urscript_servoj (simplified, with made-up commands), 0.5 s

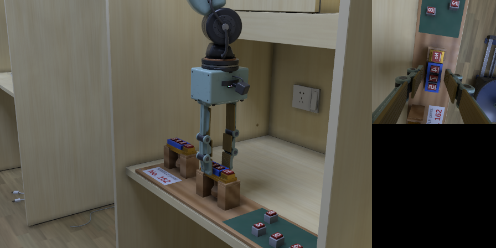R joints 28 49 99 0 32 -119, 738 -380 864, 0 0 -100, -100 -1 0, 54. Torso joints 159. Camera 81 -1208 1258, 54 80 -27, 83 -56 0
servoj([0.4923, 0.8549, 1.7361, 0.0006, 0.5537, -2.0785])
rq_move(177)
set_torso([0.159])

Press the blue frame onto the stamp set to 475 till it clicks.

servoj([0.4923, 0.7768, 1.7239, 0.0005, 0.6445, -2.0783])
rq_move(139)
